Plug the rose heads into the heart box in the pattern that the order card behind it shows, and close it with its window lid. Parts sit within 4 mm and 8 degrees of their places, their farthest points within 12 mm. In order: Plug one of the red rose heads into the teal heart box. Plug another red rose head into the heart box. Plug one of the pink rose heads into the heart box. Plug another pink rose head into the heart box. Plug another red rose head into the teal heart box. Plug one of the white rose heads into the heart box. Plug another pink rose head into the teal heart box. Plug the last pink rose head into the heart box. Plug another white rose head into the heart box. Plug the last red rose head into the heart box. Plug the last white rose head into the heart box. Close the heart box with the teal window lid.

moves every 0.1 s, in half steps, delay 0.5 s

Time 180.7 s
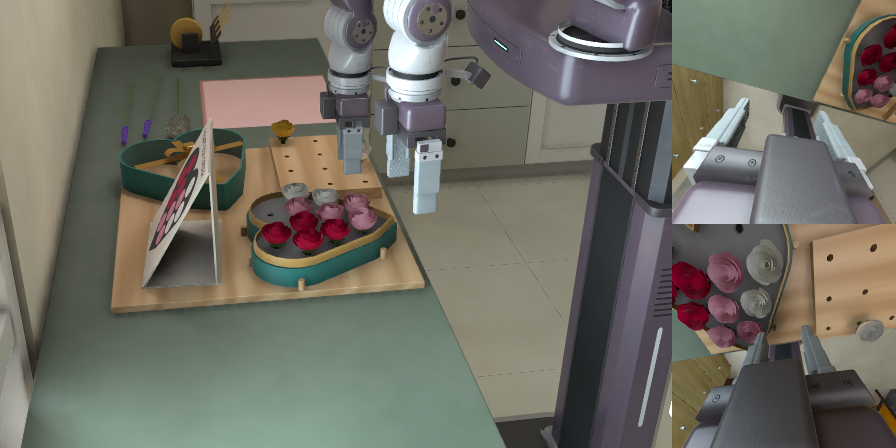C529 R508666600500600500484500599048e513539601 L525635514500600500474500597094e542512522

R514512574
R510516548
R504514522
R500508506
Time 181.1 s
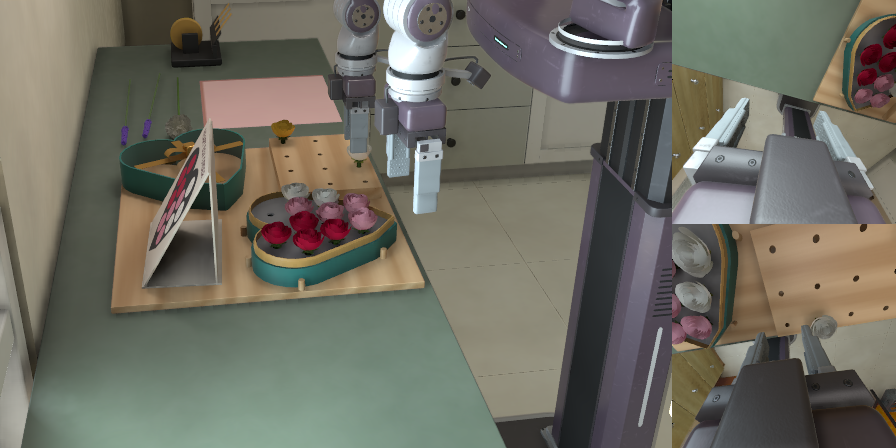C529 R511667622500600499484501599048e507540619 L525636514500600500474500597094e542512522

hold
hold
hold
R499510503
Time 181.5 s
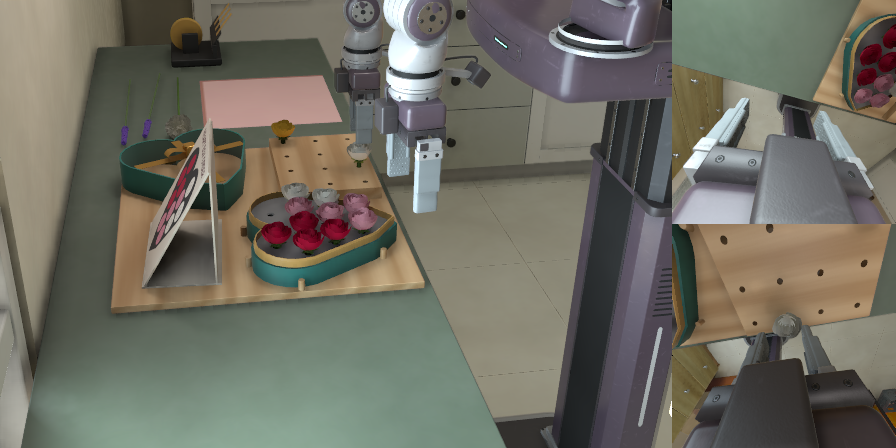C529 R513670635500600499484501599048e505543636 L525635515500600500474500597094e542512522

R500522504500500500497
R500530504
R501532502500500500497
R502524499
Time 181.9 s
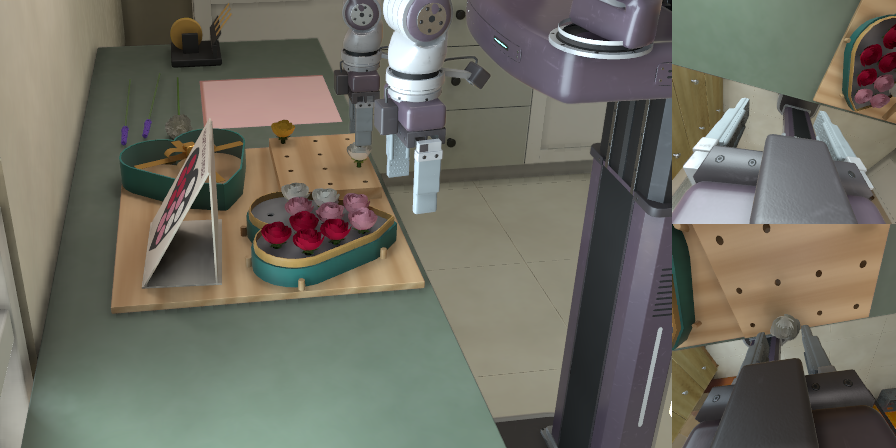C529 R513670636500600500485500599048e505544636 L525636514500600500475500597094e542512522

R502512499501500502497
R502506499
R503504501500500500497
R503504501
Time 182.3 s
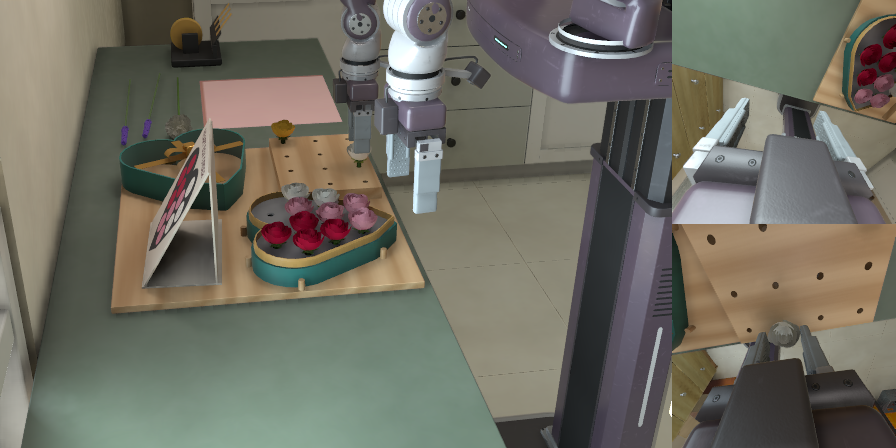C529 R512675636500600500484500599043e504548637 L525636514500600500475500597094e542512522

R503504501500500500497
R502504499500500500497
R502498499500500500497
R503484501500500500497
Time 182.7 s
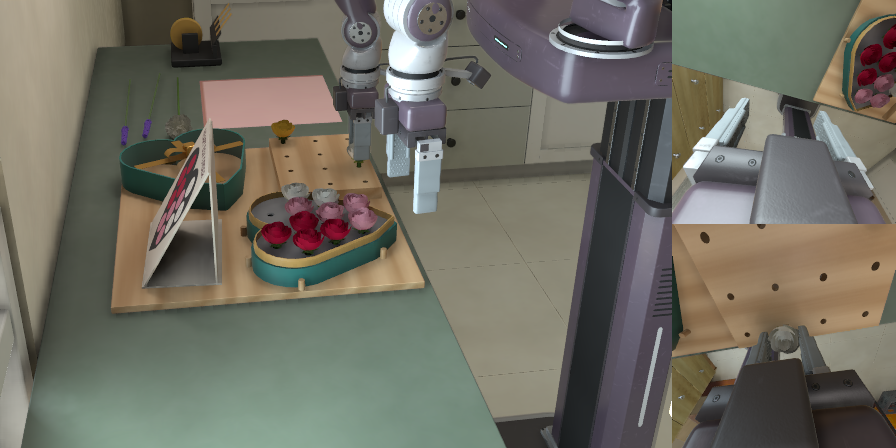C529 R512678636500600500484500599040e503552637 L525636514500600500475500597094e542512522

R503464501500500500497
R500440500500500500497
R499426496500500500497
R487424477500500500497
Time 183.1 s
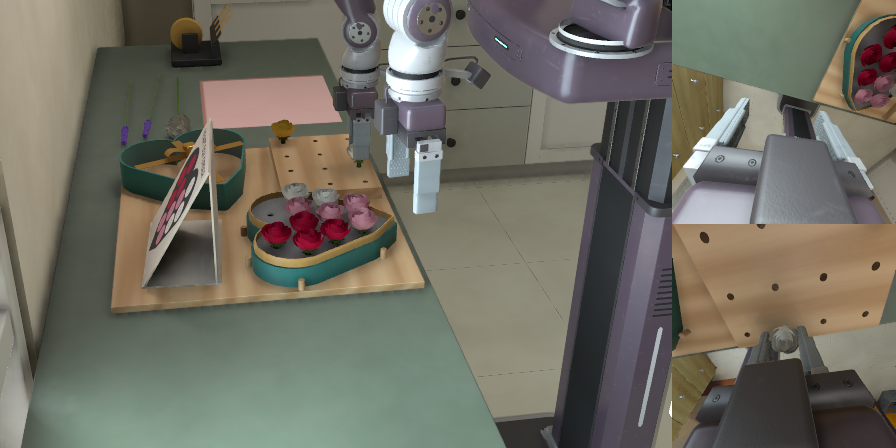C529 R512678636500600500485500599038e503552637 L525636514500600500475500597094e542512522

R472432455500500500497
R455458436500500500497
R446482423500500500497
R441494416497500499497
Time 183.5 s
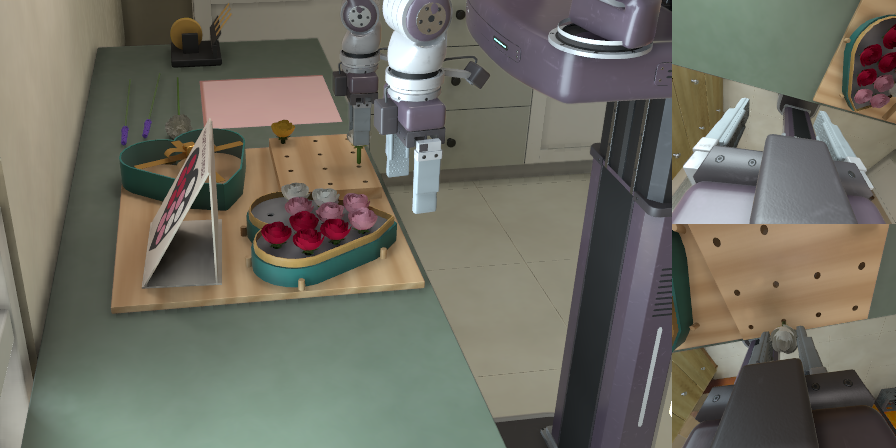C529 R512669636500600500485500599036e505545636 L525636514500600500474500597094e542512522

R440498414499500498497e504510440
R438498415500498500497
R440498414
R442498413498500501497
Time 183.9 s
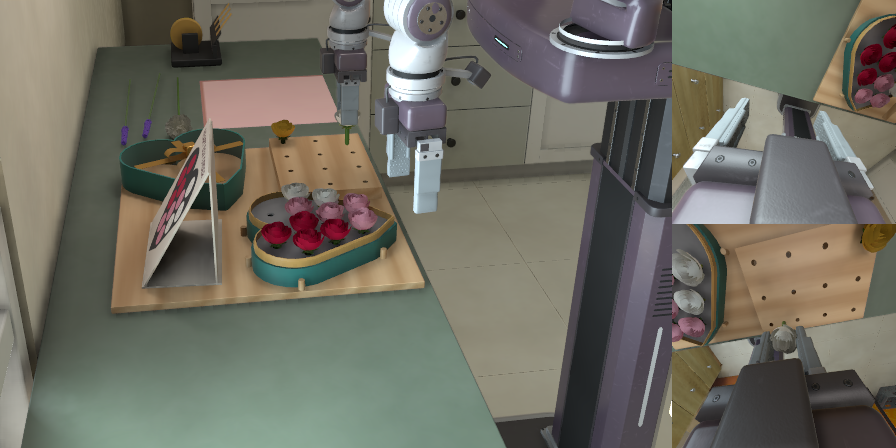C529 R505658626500600501485499599034e509531628 L525636514500600500474500597094e542512522

R440500414
R444504417498500501497
R448508424
R463512446
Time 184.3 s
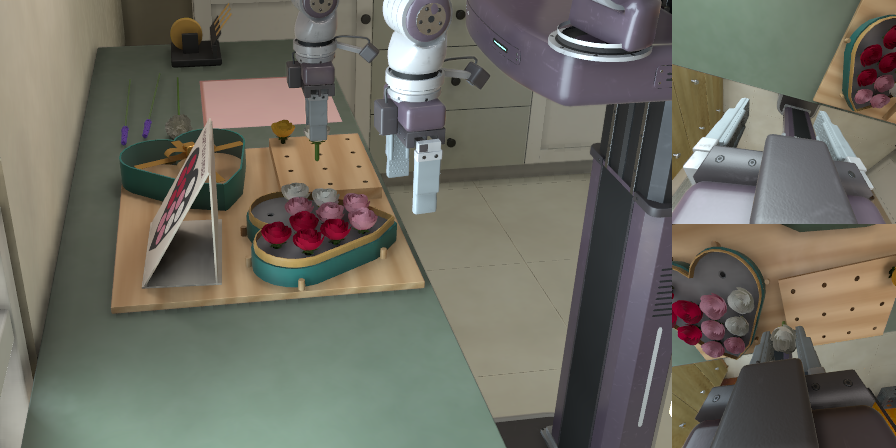C529 R492657608501600501484499599033e510533615 L525636514500600500475500597094e543512522

R479516468498500501497
R492514484
R498510494
R499504498
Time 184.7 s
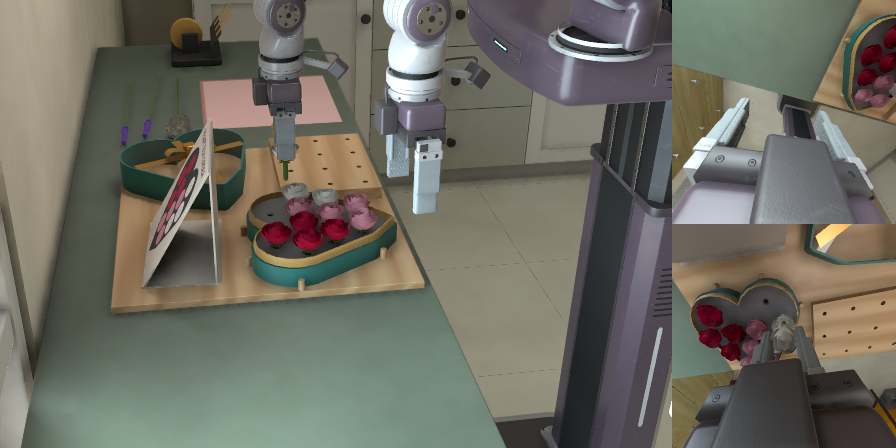C529 R480658590501600501484499599033e509538605 L525636514500600500475500597094e543512522

R501502502
R501500502
hold
hold
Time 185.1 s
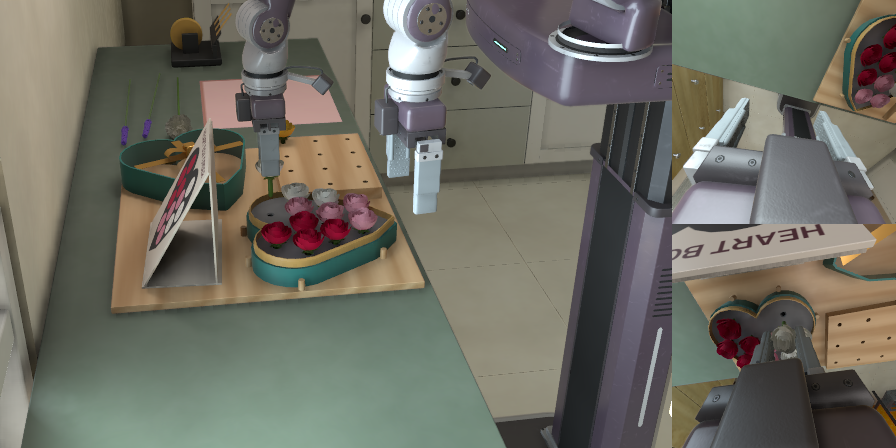C529 R475661584501600500484500599032e507544600 L525636514500600500475500597094e543512522

R503512503501500502495
R503526503
R501530504
R501526504498500501504
R503524501
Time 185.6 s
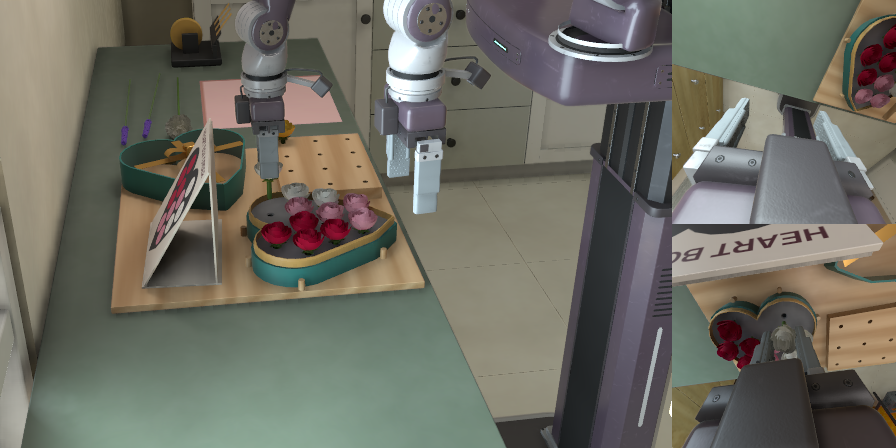C529 R475662584501600500484500599032e507545600 L525636514500600500475500597094e543512522

R503526501
R501532502
R501538502500500500504
R501534502
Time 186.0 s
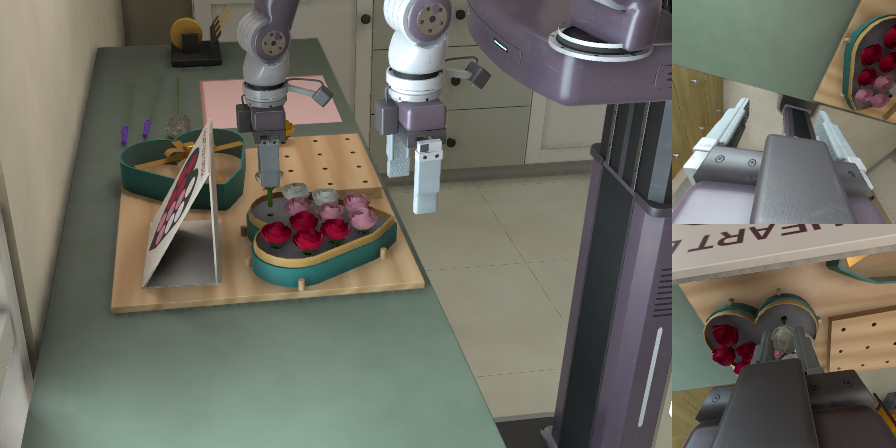C529 R475666584500600501484499599031e506549600 L525636514500600500475500597094e543512522

R501522502
R501510502
hold
hold
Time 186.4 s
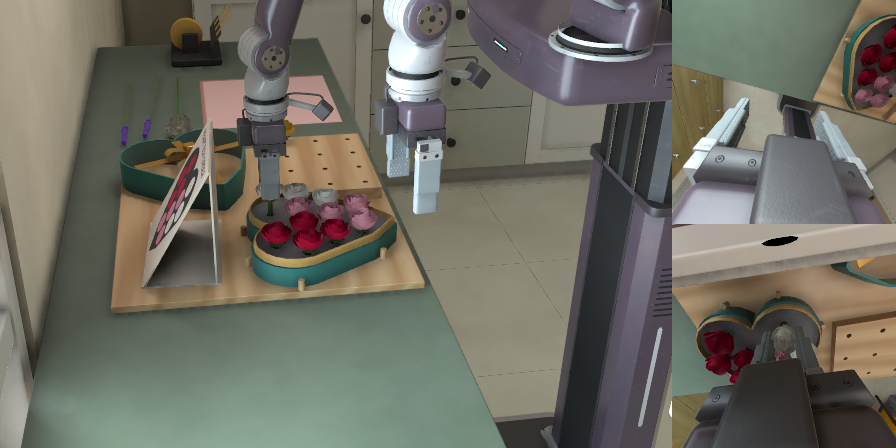C529 R475672584500600500484500599030e505554599 L525636514500600500475500597094e543512522

hold
R503504501500500500513
R503502501
R501498502
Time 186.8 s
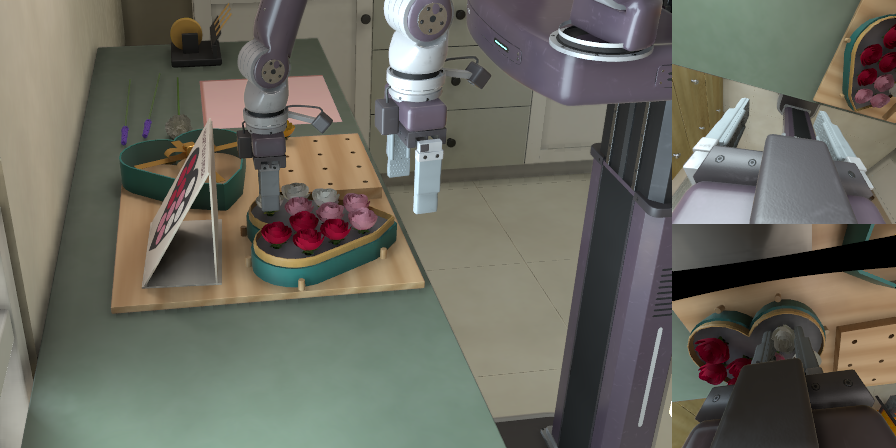C529 R475676584500600500484500599030e504558599 L525636514500600500475500597094e543512522

R501488502
R503472501
R504454505500496500500
R507442529500490500500
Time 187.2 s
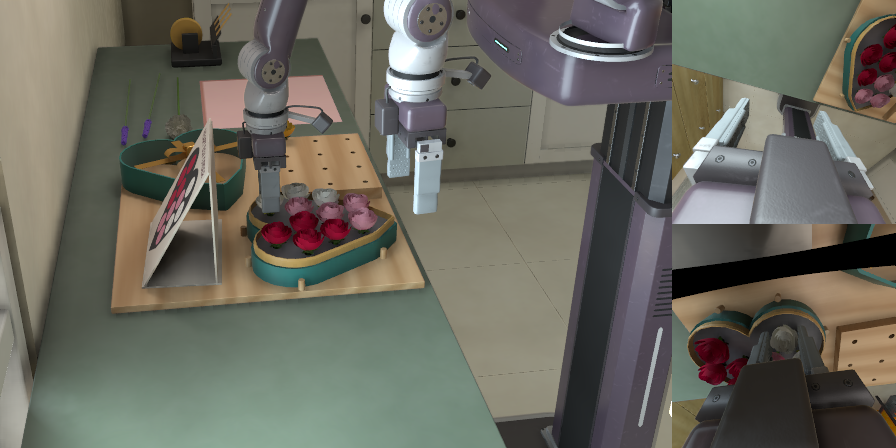C529 R475677584500600500484500599043e504558599 L525636514500600500475500597094e543512522

R510442558500484500497
R510462586500480500500
R505486605500480500500
R483500610500482500500
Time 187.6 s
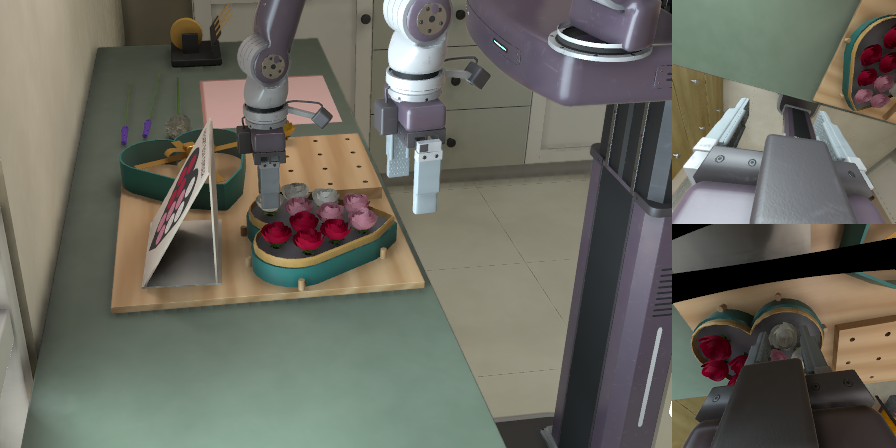C529 R475673584500600500484500599043e505556599 L525636514500600500474500597094e543512522

R459504604502482499497
R433504587502484499500
R417504572500488500500
R402504558501488502500
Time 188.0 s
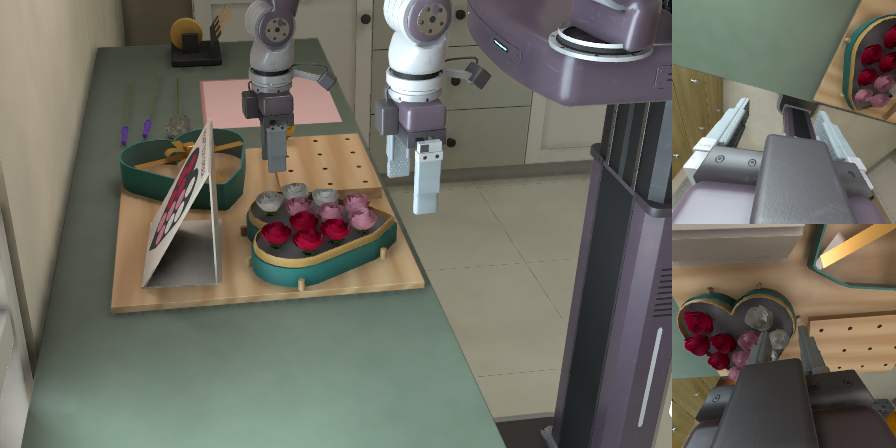C529 R477664597500600500472500596040e505544606 L525636514500600500475500597094e543512522

R398504551501488502500
R397504549503488501500
R402506545501488502497
R429512532501488502500
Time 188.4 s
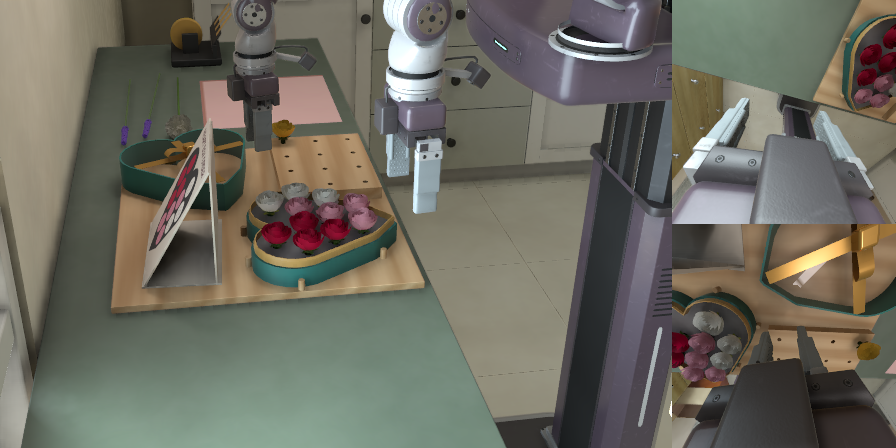C529 R467665617500600499460501592037e500545621 L525636514500600500474500597094e543512522

R459516521501490502500
R478514511501494504500
R489510504
R496506501
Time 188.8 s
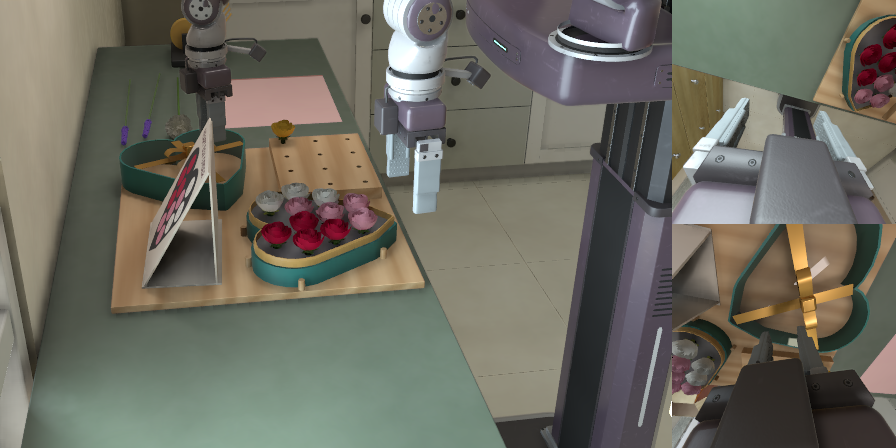C529 R446666628501600500452501588036e495557630 L525636514500600500475500597094e543512522

hold
hold
hold
R501510504500498500492
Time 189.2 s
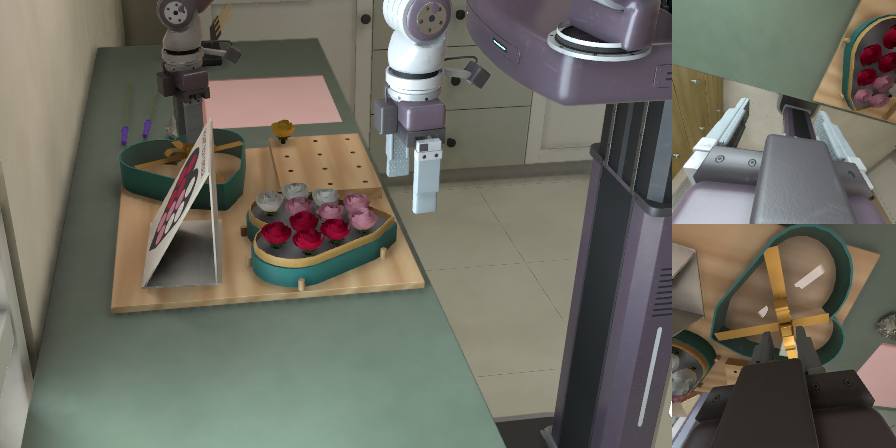C529 R437669632500600500447500585034e493569633 L525636515500600500475500597094e543512522

R502520506
R503526503
R503524501
R502518499
R502508499
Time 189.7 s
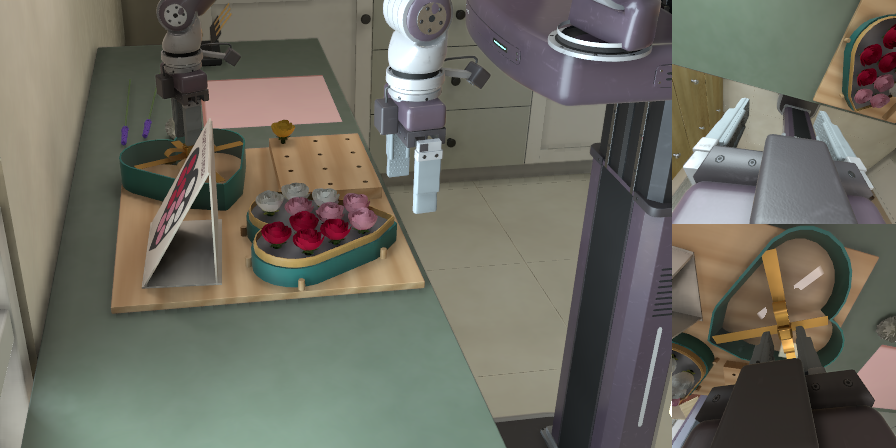C529 R437670632500600500447500585034e493571633 L525636514500600500475500597094e543512522

hold
hold
hold
R503498501500500500493
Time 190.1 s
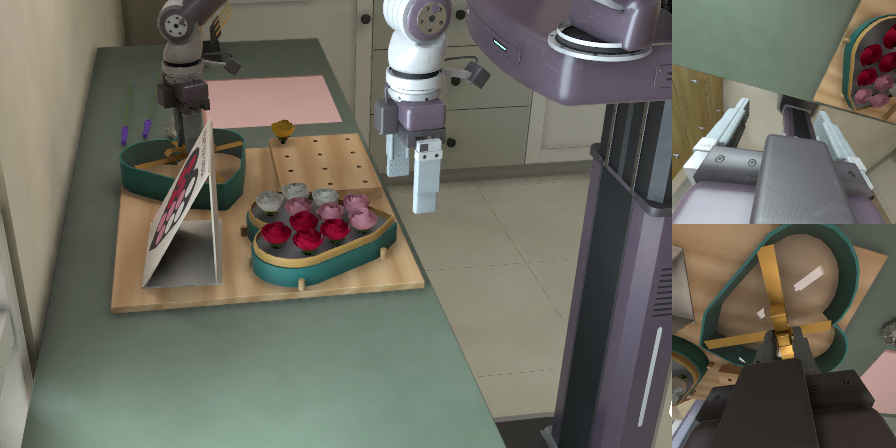C529 R437675633500600500447500585026e493577633 L525636514500600500475500597094e543512522

hold
R503498501500500500493
hold
R502494499500500500493
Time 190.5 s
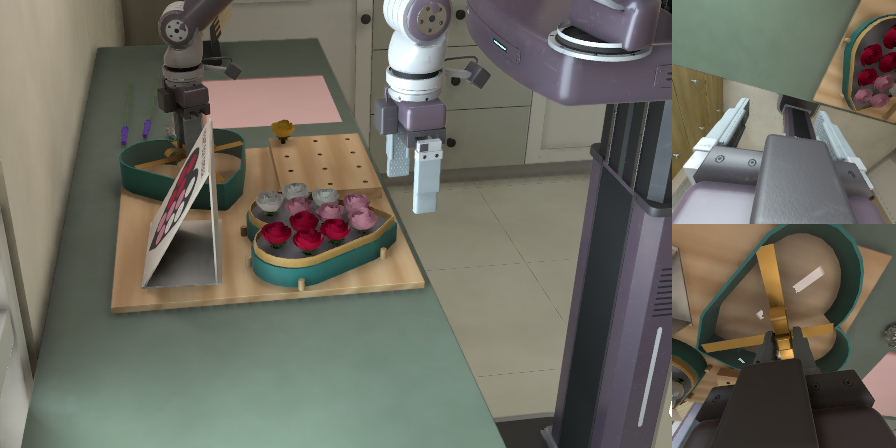C529 R437676633500600500447500585026e493578633 L525636514500600500475500597094e543512522

R502480499
R502462499
R503442501498492501500
R504428500500484500500
R516420498500478500500
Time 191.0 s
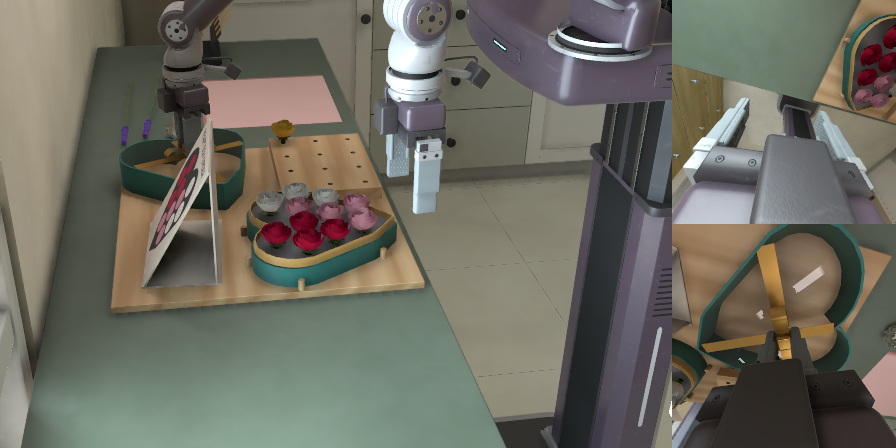C529 R437676633500600500447500585021e493578633 L525636514500600500475500597094e543512522

R533426496499474498500
R560450494499472498500
R582478491501470497500
R594494487501470497500
